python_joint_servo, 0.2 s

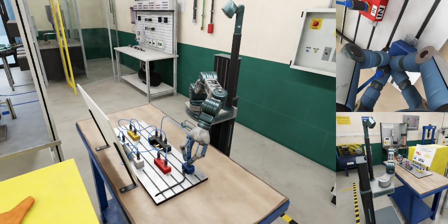R joints -41 -24 49 57 38 49 -131, 568 554 77, 49 9 -87, -83 35 -44, 7, tips 0 -17 155, 8 0 151, 0 9 152, -16 0 155. Torso joints 536. Base. Camera 1053 1200 706, -45 -78 -43, -87 50 -1
arm.servo_j([-0.709, -0.416, 0.852, 0.999, 0.664, 0.849, -2.278])
arm.gripper.move(0.007)
arm.move_thumb(0.000, -0.017, 0.155)
arm.move_index(0.008, 0.000, 0.151)
arm.move_middle(0.000, 0.009, 0.152)
arm.move_ring(-0.016, 0.000, 0.155)
torso.move(0.536)
base.move(0.000, 0.000, 0.000)

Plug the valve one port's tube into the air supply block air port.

arm.servo_j([-0.702, -0.420, 0.860, 1.003, 0.649, 0.844, -2.263])
arm.gripper.move(0.000)
arm.move_thumb(0.000, 0.005, 0.142)
arm.move_index(-0.017, 0.000, 0.133)
arm.move_middle(0.000, -0.017, 0.132)
arm.move_ring(0.017, 0.000, 0.131)
